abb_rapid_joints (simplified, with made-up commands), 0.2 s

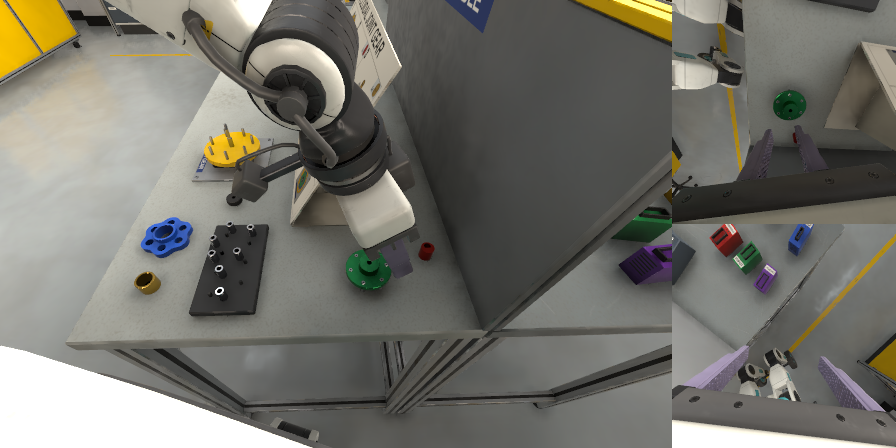R joints 154 69 -115 113 -55 114 -93, 310 -340 230, 0 0 -100, -64 -77 0, 128. L joints 143 20 -128 125 -62 35 25, 371 6 80, 20 -32 -93, 85 53 0, 40. Torso joints 241. Base. Head 15 49. Camera 145 21 387, 63 17 -76, 27 -96 0
T_ROB_R: MoveAbsJ [153.9,69.4,-114.6,113.4,-55.3,114.0,-93.3], v10, fine, tool0;
T_ROB_R: g_MoveTo 128.0;
T_ROB_L: MoveAbsJ [143.2,19.9,-128.0,124.8,-61.6,35.3,25.2], v10, fine, tool0;
T_ROB_L: g_MoveTo 40.4;
Set_torso [241.2];
Set_base [0.0,0.0,0.0];
Set_head [15.4,49.4];

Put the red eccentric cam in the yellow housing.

T_ROB_R: MoveAbsJ [154.0,69.4,-114.5,113.4,-55.3,114.0,-93.3], v10, fine, tool0;
T_ROB_L: MoveAbsJ [143.3,9.0,-130.9,117.6,-63.7,29.7,39.9], v300, fine, tool0;
Set_base [-0.1,0.1,0.0];
